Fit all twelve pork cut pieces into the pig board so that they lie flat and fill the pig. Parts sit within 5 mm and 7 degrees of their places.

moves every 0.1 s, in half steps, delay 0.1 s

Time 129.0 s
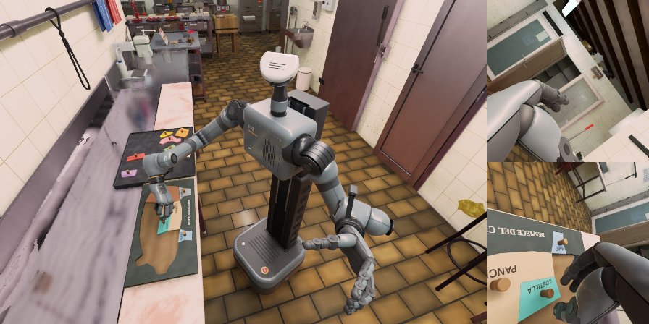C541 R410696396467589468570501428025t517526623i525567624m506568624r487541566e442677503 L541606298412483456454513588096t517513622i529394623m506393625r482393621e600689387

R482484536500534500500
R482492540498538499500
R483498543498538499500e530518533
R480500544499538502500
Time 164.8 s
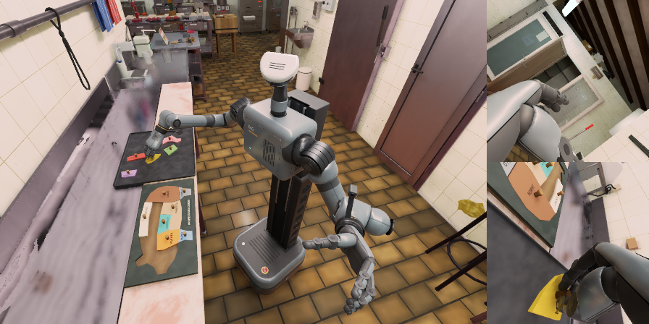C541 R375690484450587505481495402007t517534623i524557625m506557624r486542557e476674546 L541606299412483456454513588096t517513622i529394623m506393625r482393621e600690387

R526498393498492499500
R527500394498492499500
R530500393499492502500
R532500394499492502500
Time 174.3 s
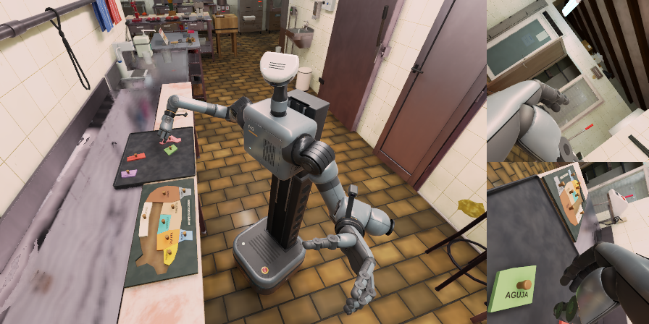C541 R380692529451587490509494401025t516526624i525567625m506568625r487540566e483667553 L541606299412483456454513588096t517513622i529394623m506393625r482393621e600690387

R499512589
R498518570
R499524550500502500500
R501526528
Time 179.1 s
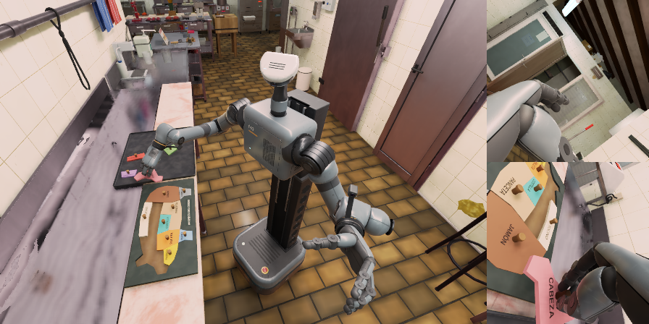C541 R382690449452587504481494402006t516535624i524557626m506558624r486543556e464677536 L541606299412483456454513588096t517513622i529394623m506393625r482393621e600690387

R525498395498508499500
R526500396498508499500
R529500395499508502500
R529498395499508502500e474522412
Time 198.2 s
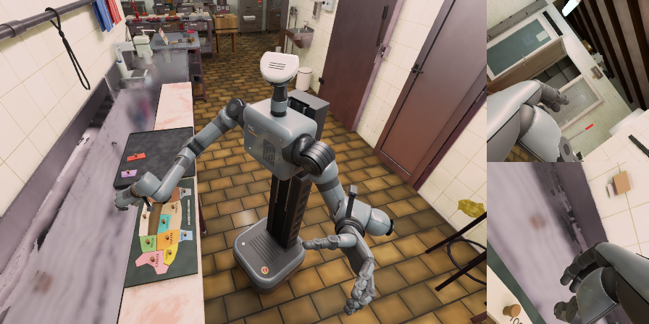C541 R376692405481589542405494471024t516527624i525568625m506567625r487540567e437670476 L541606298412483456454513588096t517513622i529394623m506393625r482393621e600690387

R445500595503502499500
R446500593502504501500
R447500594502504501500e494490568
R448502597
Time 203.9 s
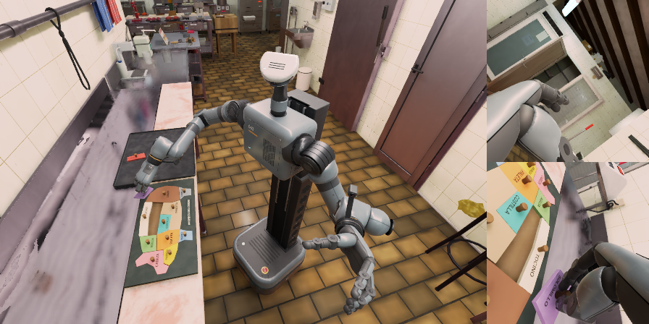C541 R385690424450586502485494401006t517534624i524557624m506556625r486543556e443661529 L541606299412483456454513588096t517513622i529394623m506393625r482393621e600689387

R548518458500466500500
R542528466500470500500
R529538477498480499500
R513546489498490499500
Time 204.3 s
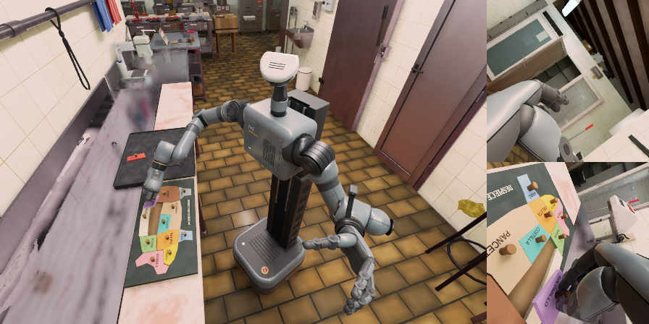C541 R395693414451587490509494401006t517534624i524557624m506557625r486543556e441660528 L541606298412483456454513588096t517513622i529394623m506393625r482393621e600689387

R504540497
R502528501
R500512500
R500504500
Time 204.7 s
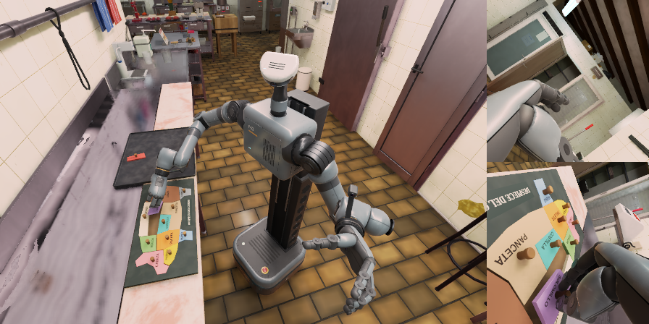C541 R397701413452587487514493401006t517534624i524557624m506557625r486543556e443663527 L541606299412483456454513588096t517513622i529394623m506393625r482393621e600689387

hold
hold
R500502500506498501500
R500504500518494505500
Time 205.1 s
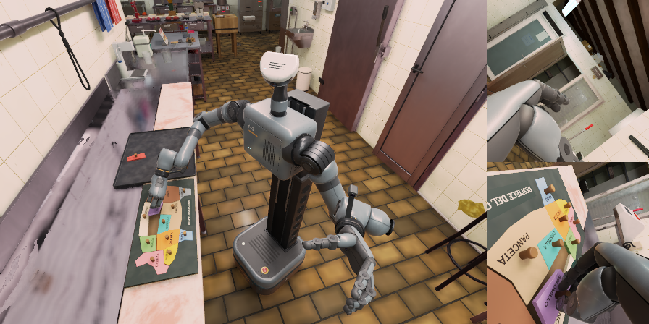C541 R397702413452587488514494401006t517534624i524557624m506557625r486543556e443664527 L541606299412483456454513588096t517513622i529394623m506393625r482393621e600689387

R499506497519492506500
R499510497
R500510500
R502510501501500498500
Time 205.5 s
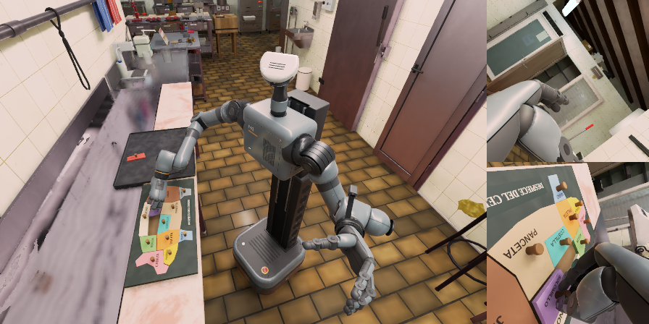C541 R397704412450586494518504402006t517534624i524557624m506557625r486543556e440662524 L541606298412483456454513588096t517513622i529394623m506393625r482393621e600689387

R502508501
R500508500
R499508502
R498504503
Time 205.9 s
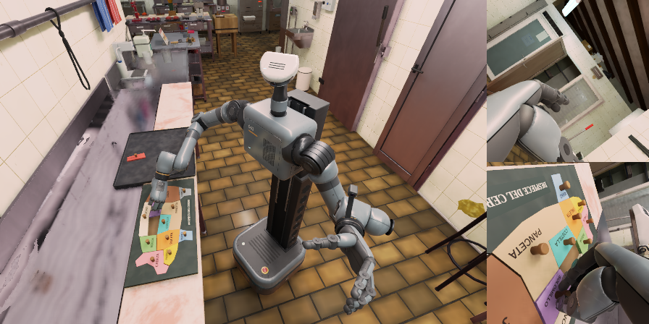C541 R397706413450587495518504402006t517534624i524557624m506557625r486543556e440663524 L541606299412483456454513588096t517513622i529394623m506393625r482393621e600689387

Rt499513496m500493498
hold
R499500502
hold
hold
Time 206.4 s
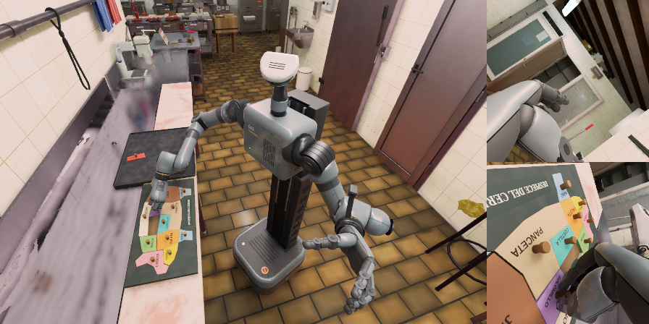C541 R397706413450587494518504402006t516534624i524557624m506557626r486543556e440663524 L541606299412483456454513588096t517513622i529394623m506393625r482393621e600689387

hold
Rt500507498i500498499m500496498
R502502501500502500500t500499500i500499500m500499500
R502500501i500501500m500501500
Rt500499500i500502500m500502500
R500498500t500499500i500503500m500502500
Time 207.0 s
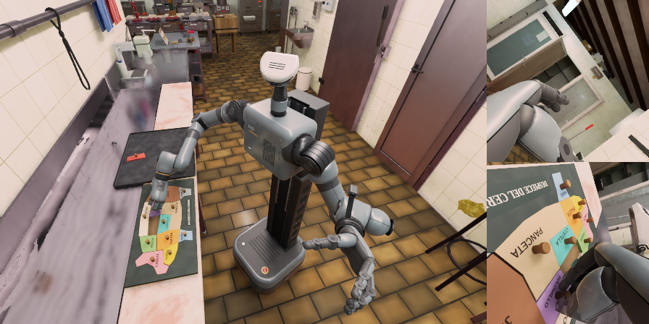C541 R397706413450586495517504402009t516532624i525558624m506558626r486543556e440663524 L541606298412483456454513588096t517513622i529394623m506393625r482393621e600689387

R500496500t500497500i500503500m500503500
Rt500495500i501506500m500509499r500499504
Rt500497500m500506499r500498506
Ri500503500r500498507
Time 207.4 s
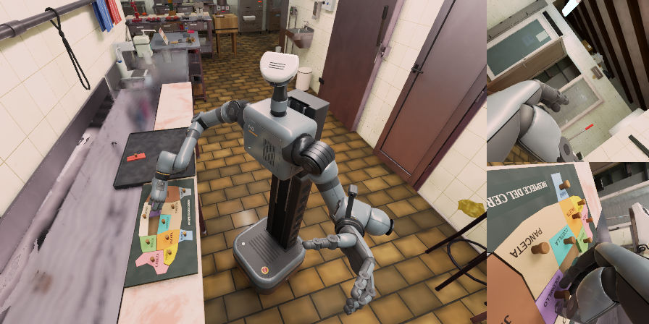C541 R397706413450587495517504402019t516529624i525563624m506564625r487542559e440663524 L541606299412483456454513588096t517513622i529394623m506393625r482393621e600689387

Rr500499505
R500498500t501498500i500502501m500501500r500500504
R500486500m500502500
R499472502i500502500
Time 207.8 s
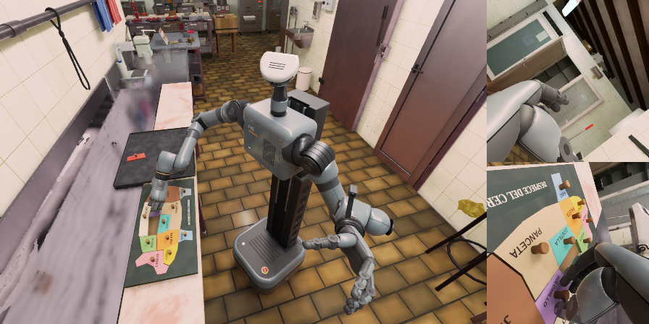C541 R397705413450587495517504402022t517527624i525566625m506566625r487540565e440663524 L541606299412483456454513588096t517513622i529394623m506393625r482393621e600689387

R495458504500502500500r500500501
R489448512500506500500
R472454535499516502500
R455468555498526499500
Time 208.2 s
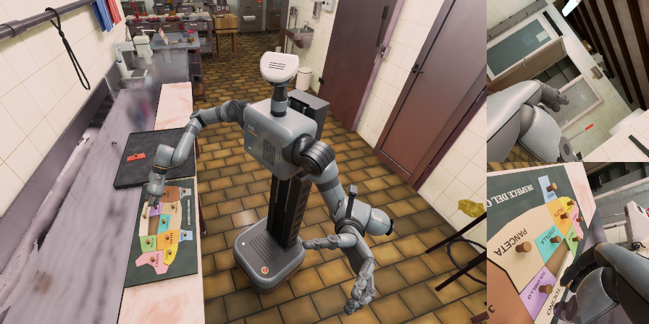C541 R395696415450586496514504401025t517527624i525567625m506568625r487540567e439659525 L541606298412483456454513588096t517513622i529394623m506393625r482393621e600689387

R444482572498534499500
R440490579497536501500
R439496580497536501500
R441498581497536501500
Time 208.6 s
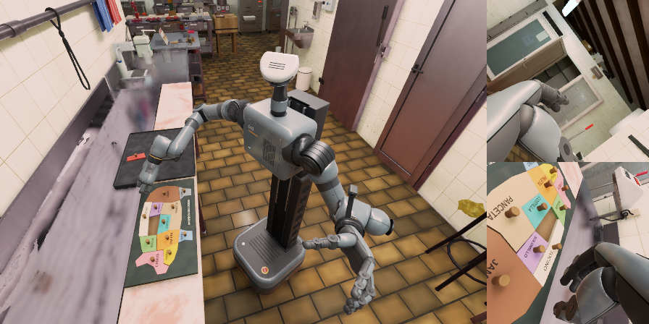C541 R383692431450587507489502401025t517527624i525567625m506568625r487540567e442655533 L541606299412483456454513588096t517513622i529394623m506393625r482393621e600689387

R443500582497536501500
R442502584499536502500
R443500585499536502500
R446500584499536502500
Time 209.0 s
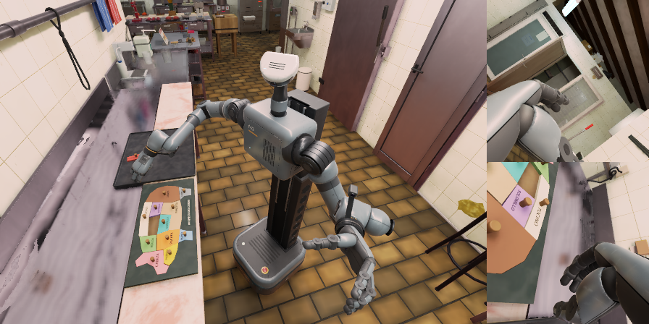C541 R371692449453587518463500407025t517527624i525567625m506568625r487540567e447652540 L541606299412483456454513588096t517513622i529394623m506393625r482393621e600689387

R448500585499536502500
R448500585499536502500
R448500585499536502500
R449500586498536503500
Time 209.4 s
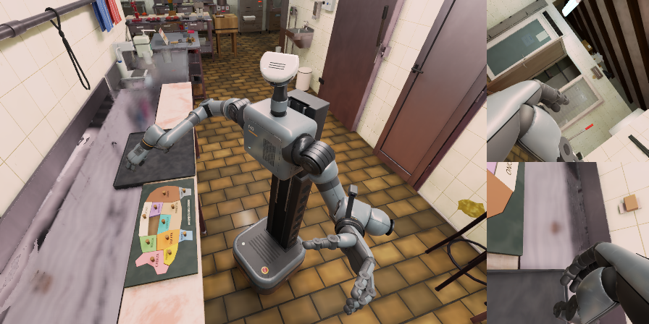C541 R359692468459587528440498420025t517527624i525567625m506568625r487540567e450652543 L541606299412483456454513588096t517513622i529394623m506393625r482393621e600689387

R451500587498536503500
R454502587499536502500
R453502584499536502500
R454502582500536504500
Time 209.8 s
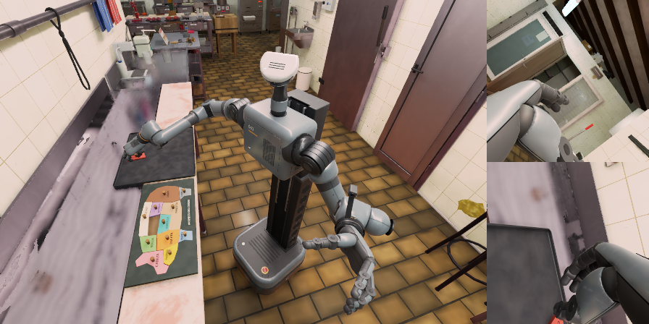C541 R350692487467587537421496439025t517527624i525567625m506568625r487540567e452653544 L541606299412483456454513588096t517513622i529394623m506393625r482393621e600689387

R459508578500532504500
R464514569499528502500
R472518555499524502500
R480522539501518503500e493506492
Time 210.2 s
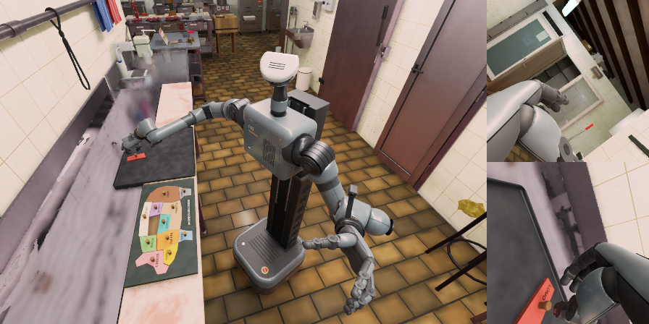C541 R341694504475587542409494459025t517527624i525567625m506568625r487540567e451655543 L541606299412483456454513588096t517513622i529394623m506393625r482393621e600689387

R490526522502510501500
R495520509
R499512502
R500504500
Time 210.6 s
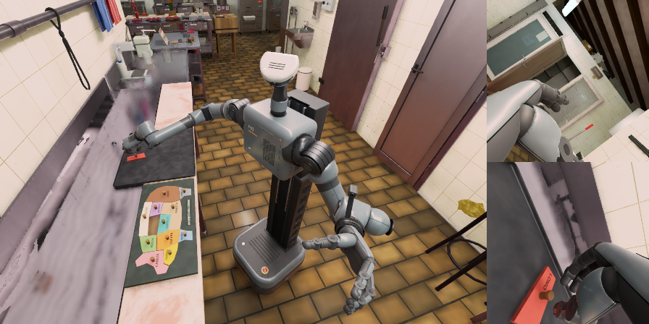C541 R339699508477587544407494465025t517527624i525567625m506568625r487540567e451657541 L541606299412483456454513588096t517513622i529394623m506393625r482393621e600690387

hold
hold
R498508499
R497518501i500499500m500499500
R497526501
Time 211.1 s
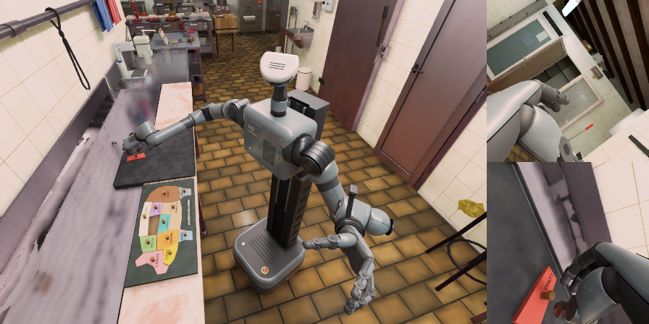C541 R339700508477587544407493464025t517527624i525567625m506568625r487540567e451657541 L541606299412483456454513588096t517513622i529394623m506393625r482393621e600690387

R500530500t500504500i500497500m500496500
R501526498t500506500i500495500m500494500
R500516500t500506500i500495500m500494500
R500508500t500506500i500495500m500494500
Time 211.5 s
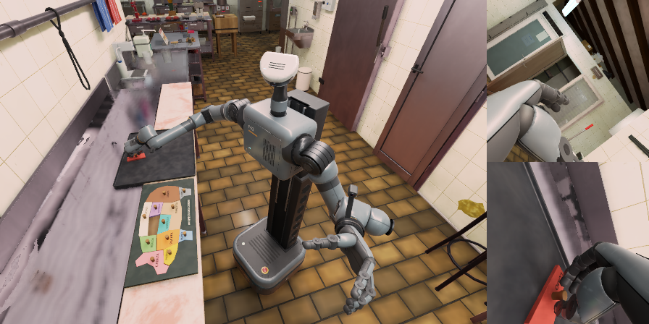C541 R339706508477586545407494464018t517530624i525564625m506564625r487540567e451660539 L541606299412483456454513588096t517513622i529394623m506393625r482393621e600690387

Rt500506500i500495500m500494500
Rt500506500i500495500m500494500
Rt500500499m500499499
Rt501507498i500498499m500496498
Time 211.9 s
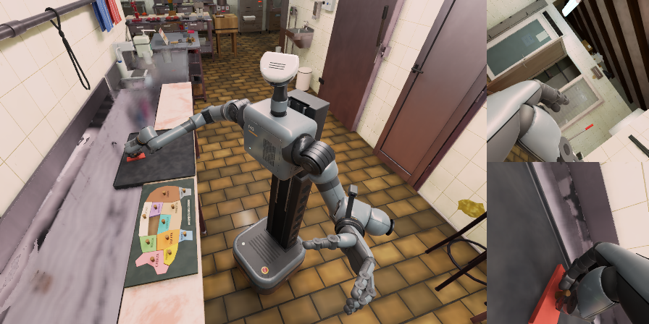C541 R339707508477586545407493464009t517534625i525559625m506559626r487540567e451660539 L541606299412483456454513588096t517513622i529394623m506393625r482393621e600690387

Rt501512496i500497498m500494497r500500497
Rt501514496i500496498m500494497
Rt501510497i500496499r500500497
R500498500r500500497
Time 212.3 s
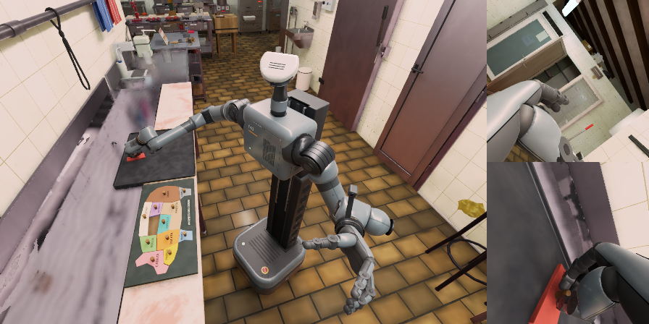C541 R339707508477587545407494464007t517535624i525559624m506558625r487540564e451660539 L541606299412483456454513588096t517513622i529394623m506393625r482393621e600690387

R500486500r500500497
R500472500r500500497
R501454498
R504440493500498500500m500495498r500501497
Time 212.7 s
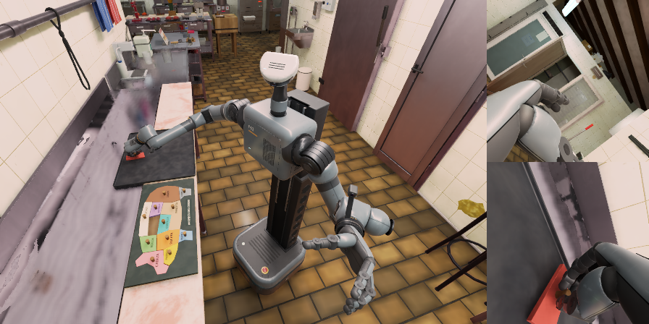C541 R339704508477587544407493464007t517535624i525559625m506558625r487540561e451659540 L541606299412483456454513588096t517513622i529394623m506393625r482393621e600690387

R513440468500490500500
R523450442500480500500
R533466420500472500500r500501498
R537480409500468500500
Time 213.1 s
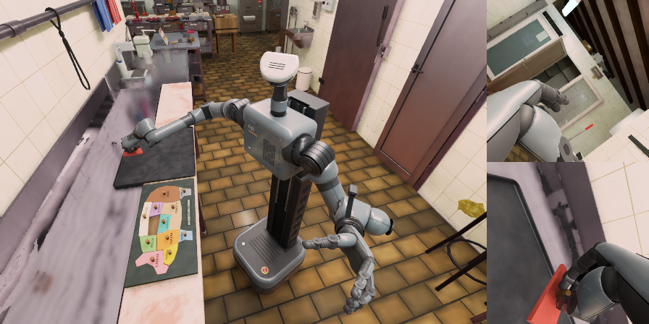C541 R341692501473587543410493457007t517535624i525559625m506558625r487541558e450655542 L541606299412483456454513588096t517513622i529394623m506393625r482393621e600690387

R542492404500468500500e496494500
R543498403498468499500
R542500404499468497500t501511497i500495498m500494498r500501500
R542498404498468499500t501512496
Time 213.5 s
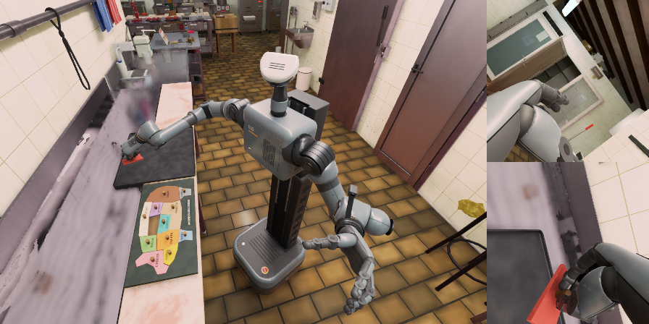C541 R350690481464586535422493437007t517535624i525559625m506558625r486542556e450654542 L541606299412483456454513588096t517513622i529394623m506393625r482393621e600690387

R546500405500468500500t501513496i500495498
R546500405500468500500t500509497i500497499m500495498
R547500407498468499500t500510497i500496499
R546500409498468499500
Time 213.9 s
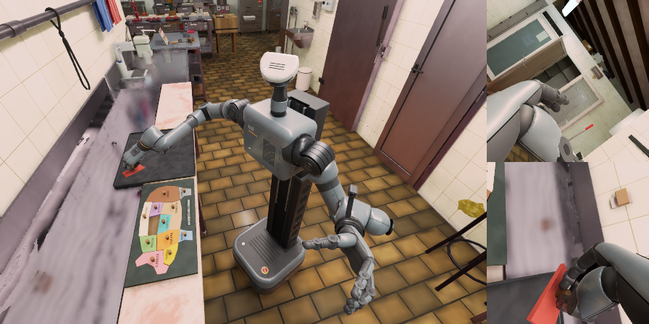C541 R359690460457586526439494421006t517535624i525559624m506558625r486543556e447656539 L541606299412483456454513588096t517513622i529394623m506393625r482393621e600690387

R549500408500468500500
R551498409500470500500
R552498410498470499500
R552500410498468499500t501511496i500495498
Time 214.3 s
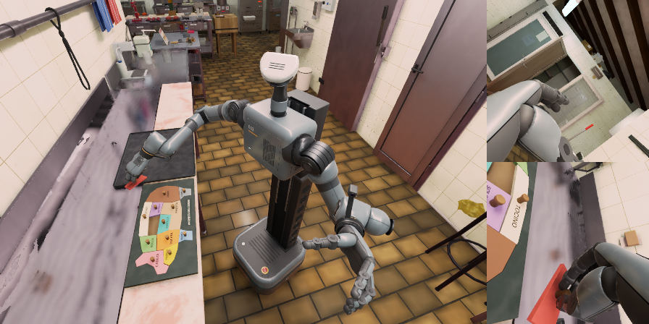C541 R369690440452586516459494409007t517535624i525559625m506558625r486543556e443658533 L541606299412483456454513588096t517513622i529394623m506393625r482393621e600690387

R554500411498468499500m500494497
R556500412500468500500t501512496
R557500415500468500500t500510497i500496499m500495498
R558500416498468499500t500509497
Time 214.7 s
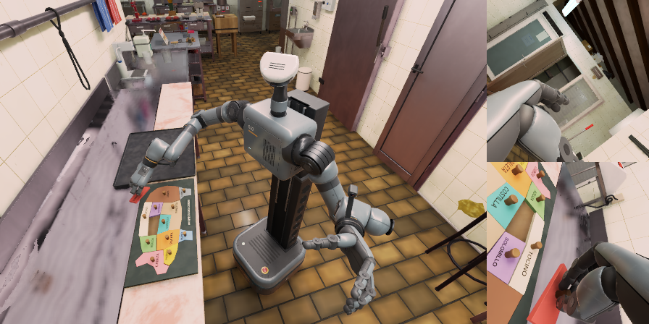C541 R381690420450586504481494402006t517535624i525558624m506558625r486543556e439661525 L541606299412483456454513588096t517513622i529394623m506393625r482393621e600690387

R558502416498468499500t500510497
R559508419500470500500t501511497
R554518427500472500500i500495498m500494497
R546528439500476500500t501512496
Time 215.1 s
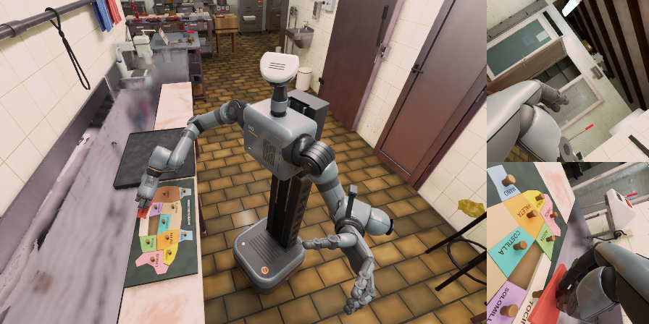C541 R393691401450586493504494400007t517535624i525559624m506558625r486543556e436663515 L541606299412483456454513588096t517513622i529394623m506393625r482393621e600690387

R529538461498484499500t501513496
R514544483498492499500
R505538496
R502528501
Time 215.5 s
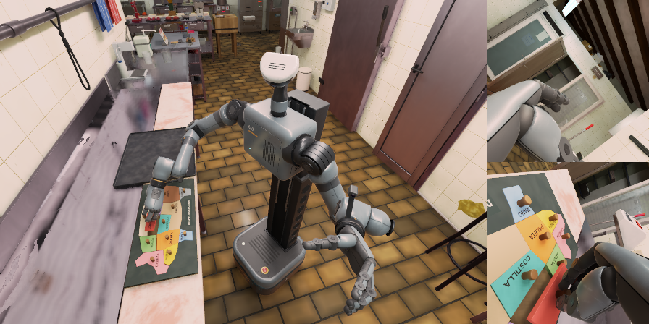C541 R400698392452586486517494402006t517536624i525558624m506558625r486543556e436667509 L541606298412483456454513588096t517513622i529394623m506393625r482393621e600690387

R502514501
hold
hold
hold
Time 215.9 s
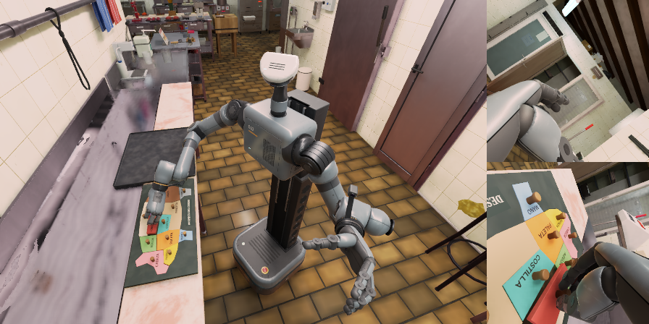C541 R400702392452586486517494402006t517536624i525559624m506558625r486543556e437668509 L541606298412483456454513588096t517513622i529394623m506393625r482393621e600690387

R497500501503498499500
R497502501512496500500
R496504500518496501500
R498508499513496501500
R501510498504498500500
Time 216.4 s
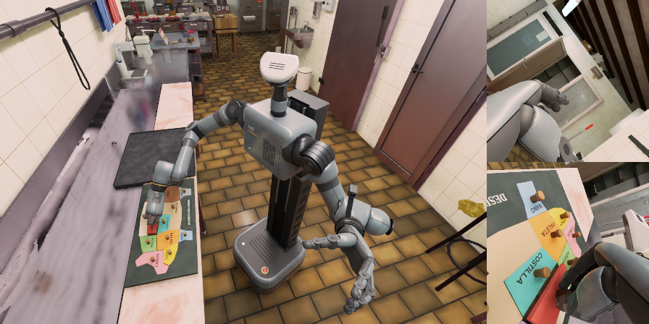C541 R400703392452587491519501402006t517536624i525559624m506558625r486543556e435666507 L541606299412483456454513588096t517513622i529394623m506393625r482393621e600690387

R500510500
R500508500
R500508500
R500510500
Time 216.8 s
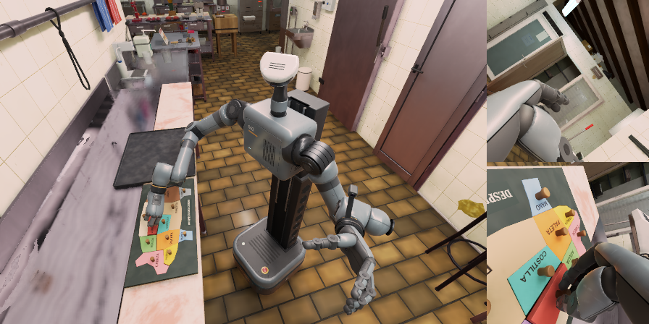C541 R400705392452587493520503402006t517536624i525559624m506558625r486543556e435666506 L541606299412483456454513588096t517513622i529394623m506393625r482393621e600690387

hold
hold
hold
R501500498500502500500t500506498i500497499m500497499
